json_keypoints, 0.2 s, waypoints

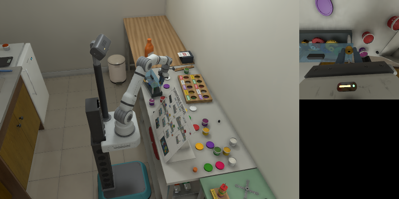R 447 410 153, -23 -5 -97, 25 -97 0, 25. Base. Camera -8 -1206 1462, 16 72 -67, 98 -20 1
{"arm": {"points": [473.8, 416.6, 269.5, 441.3, 431.8, 152.8, 452.3, 388.5, 152.7]}, "base": [0.0, 0.0, 0.000]}

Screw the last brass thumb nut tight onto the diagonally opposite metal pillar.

{"arm": {"points": [474.4, 416.4, 269.2, 440.6, 436.3, 152.6, 453.3, 384.1, 152.4]}, "base": [0.1, 0.0, 0.000]}
